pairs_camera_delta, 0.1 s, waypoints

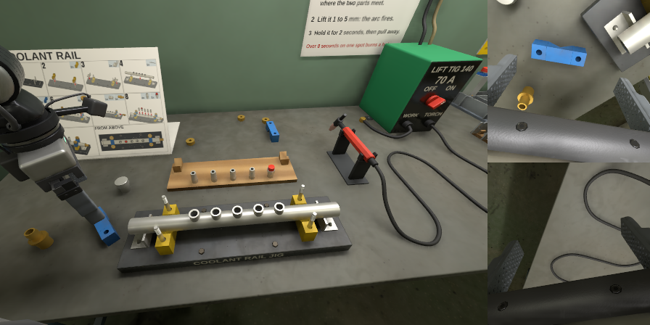R 400 38 234, 7 69 72, -66 -51 55, 110. L -281 56 355, 1 74 68, 68 49 -55, 110. Base. Head 14 42. Camera 403, 0 -74 -68

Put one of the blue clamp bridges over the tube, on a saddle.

R: position x=+0 y=+0 z=+0 rotation rx=-0.2 ry=-0.1 rz=-0.1 | L: position x=-14 y=+19 z=+17 rotation rx=+0.0 ry=+0.8 rz=+1.5 grip=+1 | base forward=+0 left=+0 turn_left=+0.0 | head pan=-0.2 tilt=-0.4
